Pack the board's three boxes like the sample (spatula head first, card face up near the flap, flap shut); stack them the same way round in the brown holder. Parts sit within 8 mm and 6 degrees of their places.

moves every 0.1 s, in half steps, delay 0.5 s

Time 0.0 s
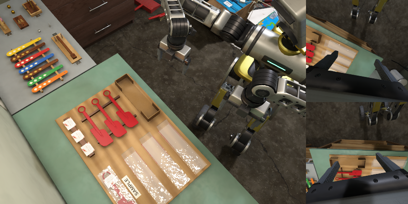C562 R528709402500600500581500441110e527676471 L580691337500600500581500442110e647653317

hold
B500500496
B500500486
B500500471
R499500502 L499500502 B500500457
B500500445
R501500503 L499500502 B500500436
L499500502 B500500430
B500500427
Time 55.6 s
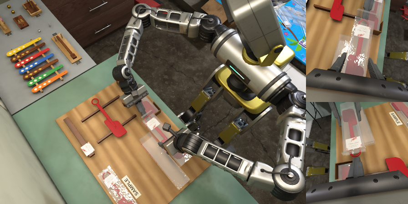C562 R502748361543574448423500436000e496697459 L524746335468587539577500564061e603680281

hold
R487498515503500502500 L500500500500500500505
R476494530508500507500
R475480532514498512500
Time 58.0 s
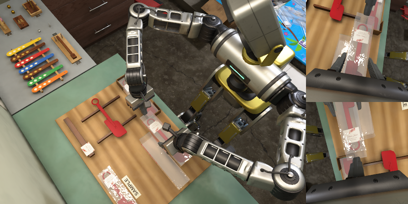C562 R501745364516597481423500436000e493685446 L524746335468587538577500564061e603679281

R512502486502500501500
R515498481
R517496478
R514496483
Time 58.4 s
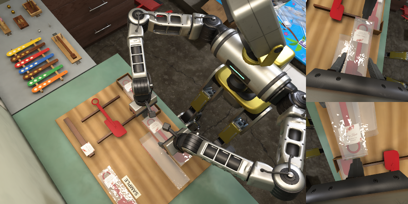C562 R502750362507599491423500436000e492685438 L524746335468587538577500564061e603679281

hold
hold
R505494496
R497492505495498497500
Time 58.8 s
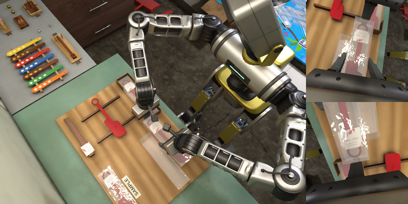C562 R504751360506600493423500437000e492685434 L525746334469587538577500564061e603679280

R481488517491500495500
R462488529491500492500e502498549
R438492536490500490500 L497502505
R421496533488500489500 L493502512
R410498529486500488500 L482502531
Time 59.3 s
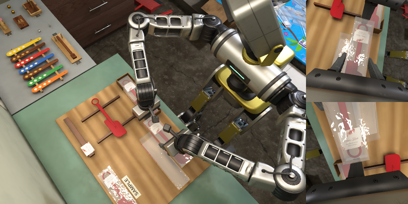C562 R504751360506600493423500436000e492685435 L525745334469587538577500564061e603679280

R402498526484500488528 L470504552499500502500
R399500527482500487500 L461506572498500503500
R400500525482500487500 L454508584e426492552
R400500525483500486500 L451508589499500502500e427490559
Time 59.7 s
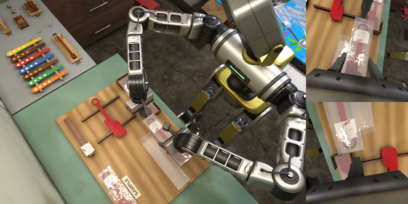C562 R491749367513598485423500436000e493686446 L523746336468587538577500564061e601680281

R403500525485500487500 L449506588498500503500
R415500520485500489500 L449506588498500503500
R431500516488500493500 L451508589498500503500
R456502512493500496500 L451508589498502503500
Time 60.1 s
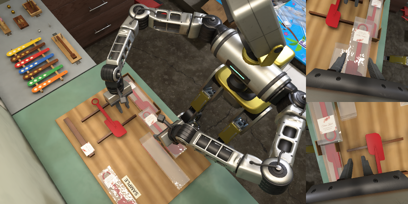C562 R473748372522594474423500436028e493690450 L517747348467587538577501564061e589679289

R476500505497500498500 L451508589
L454506584498500503500
L456504576
L467504557
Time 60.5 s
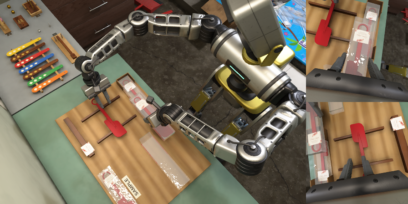C562 R452748377531587463423500436028e493694440 L504749370466587536577504563061e574679304

R499500502 L479504536499500502500
L491502516
L497500505
hold
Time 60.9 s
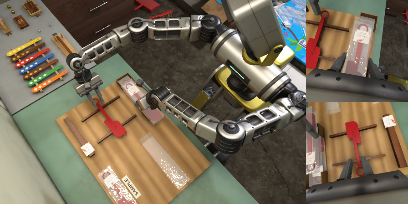C562 R449748377532586461423500436028e492695437 L495750386465587535578506563061e564683321

hold
L504504500495502509508
L505510503489502515500
L505512503491502511500
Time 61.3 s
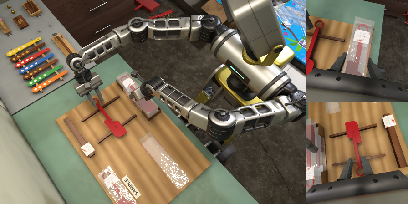C562 R449748378532586461423500436028e492695437 L491751393464587535578507563061e562684327

L503510502
L505508503
L508506507501500498500
L506506506504500493500
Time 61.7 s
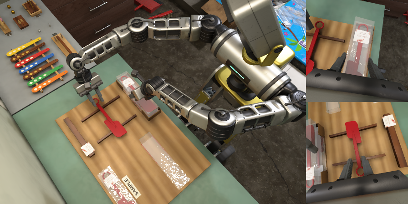C562 R449748378532586461423500436028e492695437 L492751393461586533578512562061e562682327

L502510501510500487500
L498514496513500485500
L497512498513500485500
L499508497509500489500
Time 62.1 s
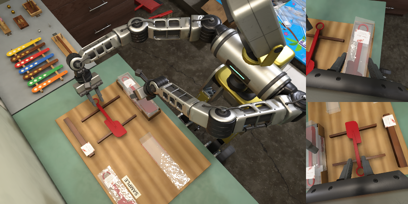C562 R449748378532586461423500436028e492695437 L493753394458585531578516561062e562682328

L500502500503500495514
L498500499500500500500
hold
hold
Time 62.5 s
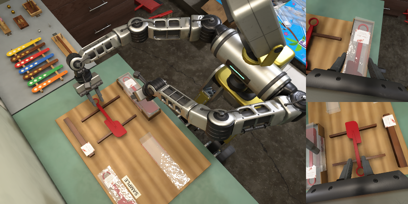C562 R449748378532586461423500436028e492695437 L493756394466586537578504562062e562689327

hold
hold
L500490500
L503480495
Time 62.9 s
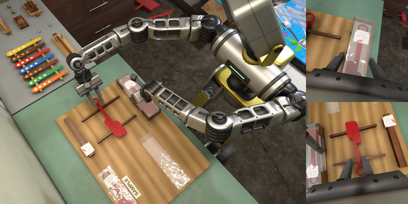C562 R449748378532586461423500436028e492695437 L493756394469587539579500562076e562690327

L509472480
L516472461
L525480436e526472439
L533490415
L536496405500498500500
L539498405500498500503
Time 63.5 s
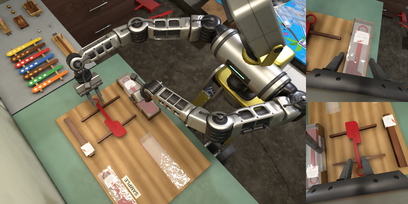C562 R449748378532586461423500436028e492695437 L494753392469587539579500562076e563687324

L540498403
L538498402
L538498402
L540498403
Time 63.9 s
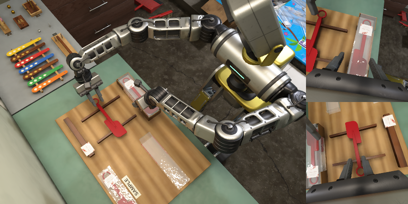C562 R449748378532586461423500436028e492695437 L500750376468586539578500562076e570683309

L540498403
L539500405
L537500404501498498500e565504459
L537500404e564500465
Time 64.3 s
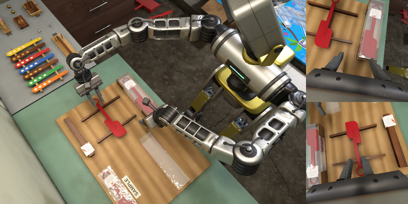C562 R449748378532586461423500436028e492695437 L507749357468586539578500563079e583682293

L537498408e564504470
L535498416
L525498436
L515500458
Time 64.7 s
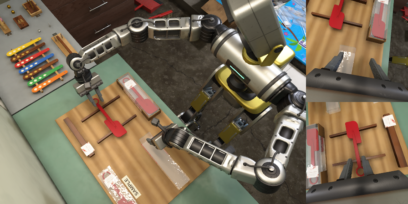C562 R449748378532586461423500436028e492695437 L516749336468586539578500563079e598684282

L507500481
hold
hold
hold
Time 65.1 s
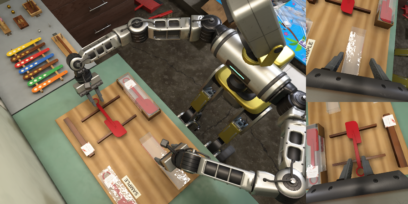C562 R449748378532586461423500436028e492695437 L524748317468586539577500563079e610685277

hold
R503510495 L499512502497498501497
R508524491500502500497 L498526503497498501496
R513540485 L497544505500500500497
R515548481500502500497 L494552506
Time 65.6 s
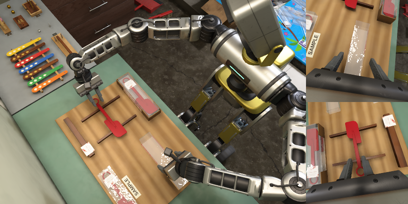C562 R449748378532586461423500436028e492695437 L525748314468586539577500563079e611686277

R515544481 L494548506500500500497
R510532487500500500497 L495534504
R506518494 L499518502500500500497
R502508497500500500497 L500508500
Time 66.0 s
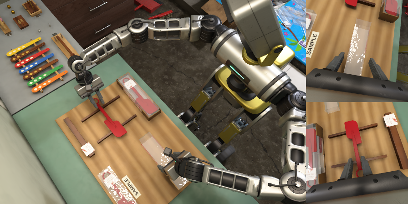C562 R451753376532586461422500437025e493697437 L524753314468587538577500564073e610688277

L500502500500500500497
R500502500500500500497
R500500500 L500500500500500500497
R500500500500500500497
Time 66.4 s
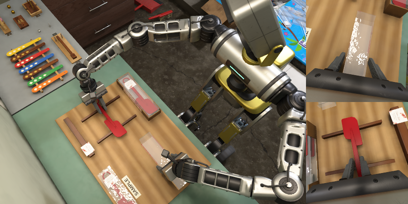C562 R453761373532586461422500437016e493700436 L524761315468587538577500564067e608692278

L500498500500500500496
R503492499500500500496 L500490500
R506482501 L499480502
R511466504 L499466509
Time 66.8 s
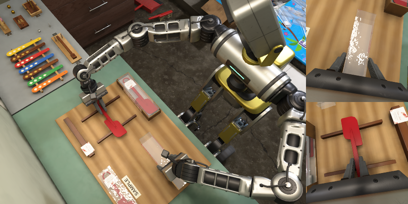C562 R453761373532586461422500437014e493700436 L524762315468587538577500564062e608692278

R517456510 L501458519
R531456522e502470557 L502454540e495466504
R542462536 L503456559
R554470550 L501462570
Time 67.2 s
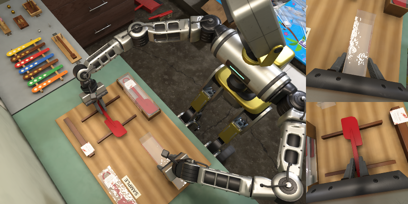C562 R454759373532586461422500437013e493700437 L524760315468587538577500564061e608691278

R563478559500498500500 L501470570
R563484559 L502480552
R557486554 L502488533
R544490539 L501496514
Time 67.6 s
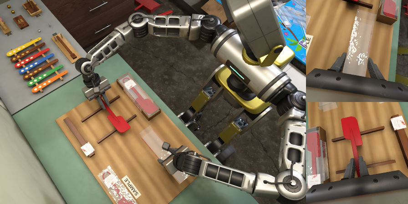C562 R460750377531587461422500437013e493694449 L524750323468587538577500564061e607684278

R527494525 L500498504
R512498511
hold
hold
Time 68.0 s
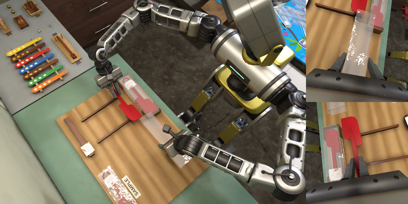C562 R473746390531587461423499437013e499692468 L524745335468587538577500564061e603680280

hold
R505502496
R509502489
R517500478
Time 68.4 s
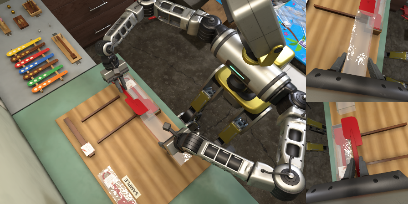C562 R476745393532587461423500436013e501692472 L524745335468587538577500564061e603680280

R525500468
R532502461
R539502453
R545500445e487494474
R551500439
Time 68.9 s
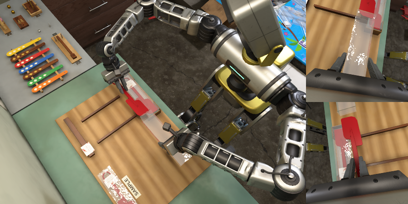C562 R478746390532587461423500436013e501692471 L524745335468587538577500564061e603680280

R552500438
R551502439
R544502447
R537502456
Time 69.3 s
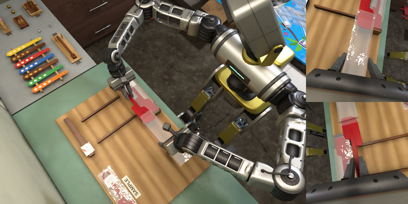C562 R486746380532587462423500436013e499692467 L524745335468587538577500564061e603680280

R524502470
R515502481
hold
hold
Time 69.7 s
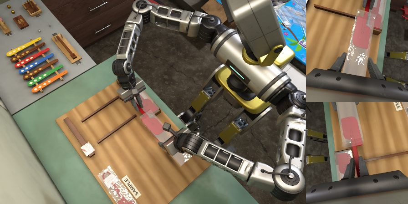C562 R498746367531587462423500436013e496692459 L524745335468587538577500564061e603680280

hold
R500500500
R500500500500500500513
hold
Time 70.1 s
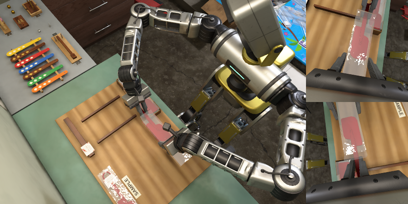C562 R501747363532587461423500436013e495692455 L524745335468587538577500564061e603680280

hold
hold
R500498500
R500490500
R500480500
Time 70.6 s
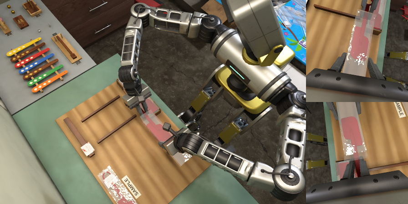C562 R501747363532587461423500436026e495692455 L524745335468587538577500564061e603680280

R498464499
R497454498500502500500
R488458493498510499500
R476470486498520496500e501486503
R459490479496534495500e501492503
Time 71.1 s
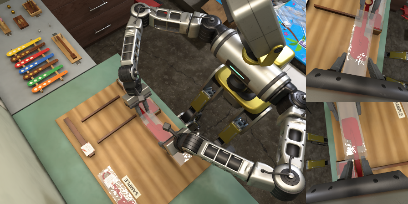C562 R501744363532587461423500436026e495692455 L524745335468587538577500564061e603680280

R447508472493546496500e500500500
R438518467492554498500e500504500
R437520466492554498500
R437520466489554498500
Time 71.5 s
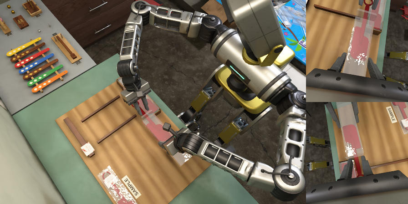C562 R498736362529586458418500443026e495689456 L524745335468587538577500564061e603680280

R436522467491556499535
R436520467490556501500
R437520466490556501500
R437520466490556501500
